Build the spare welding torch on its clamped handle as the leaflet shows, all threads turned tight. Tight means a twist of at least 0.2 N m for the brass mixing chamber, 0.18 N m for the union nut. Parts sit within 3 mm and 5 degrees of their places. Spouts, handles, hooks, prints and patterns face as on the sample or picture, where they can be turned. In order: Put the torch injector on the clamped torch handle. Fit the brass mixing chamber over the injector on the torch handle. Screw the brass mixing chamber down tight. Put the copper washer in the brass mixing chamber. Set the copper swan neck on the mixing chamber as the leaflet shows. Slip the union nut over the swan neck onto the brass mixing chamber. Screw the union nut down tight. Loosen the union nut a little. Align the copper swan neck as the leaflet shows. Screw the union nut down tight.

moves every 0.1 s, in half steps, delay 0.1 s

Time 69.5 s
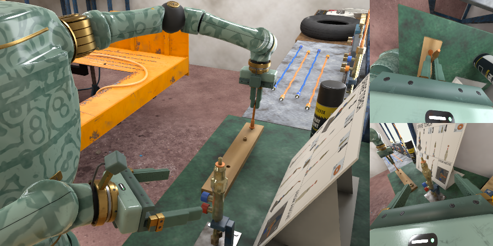C529 R500599369585526547548500412110e397582297 L559623507500600500590500456006e490554522

L475450427500550498500
L469450406500566500500
L467450396500574500500e508476488
L466448393500576500500e511476484
L464448393498576500500e515476473
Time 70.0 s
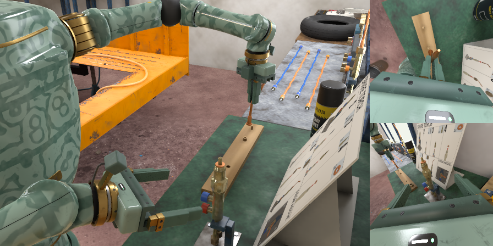C529 R500598369585526547548500412110e397582298 L551609484502600501553499415006e489549523

L462450393498576500500
L464448391500576500500
L464450393500576500500
L462450393500576500500
L462450393498574500500
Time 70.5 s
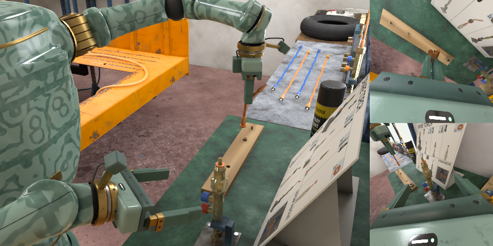C529 R500599369585526547548500412110e397582298 L540594452503600500476500403006e495541511

L462450393498576500500
L463450395498576500500
L462450393498574498500
L463450395498574498500
L463450395498576500500
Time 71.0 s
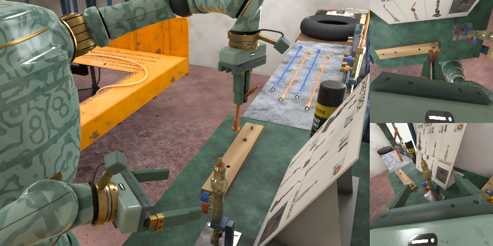C529 R500599369585526547548500412110e397582298 L531582426502600497421500438006e500536496

L463450395498574500500
L462450393496574499500
L463450395496574499500
L463452399498574498500
L465454407498568498500
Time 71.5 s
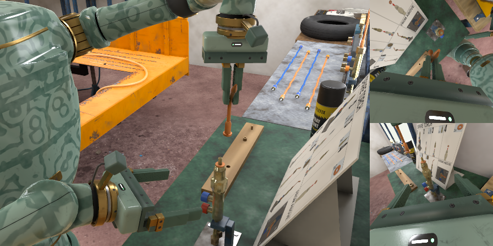C529 R500599369585526547548500412110e397582298 L521568397499600496400500506006e501532470

L470464422498556500500
L480488453498536500500
L492510481498516498500
L499512496
hold
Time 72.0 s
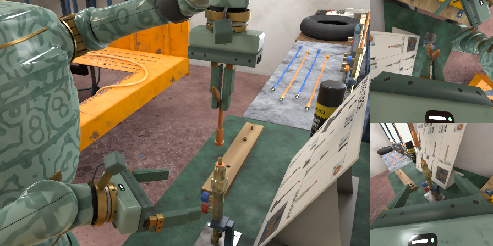C529 R500599369585526547548500412110e397582298 L515564382498600495409500542006e497531451

hold
hold
L500514502
L503530504
L503534504
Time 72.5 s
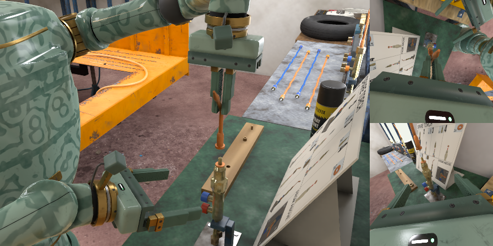C529 R499599369585526547548500412110e397582297 L515566382498600495409500541006e497532452

L500530502
L498522500
L498516500
L498510500
hold
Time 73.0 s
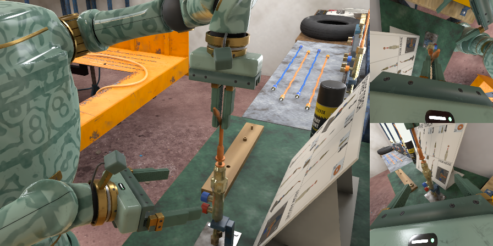C529 R499599369585526547548500412110e397582298 L516573383498600495409500541006e499537453

hold
hold
hold
L500508500
L500518500
L498514500
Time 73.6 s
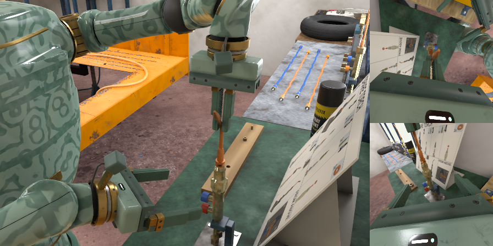C529 R499599369585526547548500412110e397582298 L516575383498600495409500541006e500539454

hold
hold
L500504498500500500524
hold
hold
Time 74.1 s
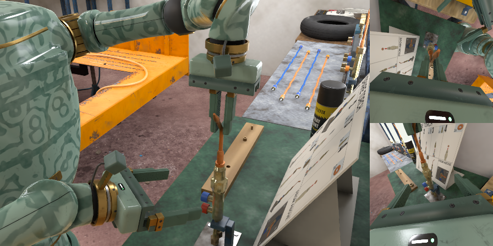C529 R499599369585526547548500412110e397582298 L516576383498600495409500541030e500539454

hold
L498498502500500500514
L498494509498498500500
R498498498 L501496516494492499500
R484488493498500502500e484496493 L503524534484484499500
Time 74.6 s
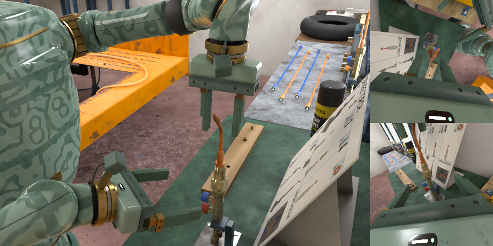C529 R499599369585526547548500412110e397582297 L516576384499600493408502539044e501539457

R471478487e473490487 L504558552476476501500
R462472483497500505500e466476482 L507578566472468502500
R457468480497500505500e464462481 L508584570469466500500
R455466478497500505500 L506584570469466500500
R455468478497500505500 L504582571469468500500
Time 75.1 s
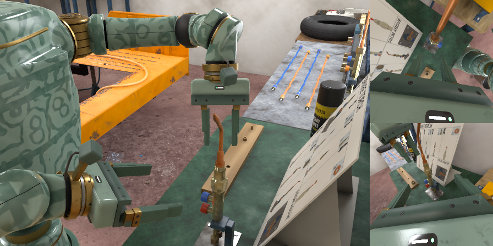C529 R490592365584530546548500412110e390577294 L518594399503595469401508513044e505555483

R457466478499500504500 L506584572469468500500
R457466478499500504500 L509584574469466500500
R457468478497500505500 L508582572469466500500
R457468478497502505500 L508580572469468500500
R464472483497502505500 L507574566471472498500
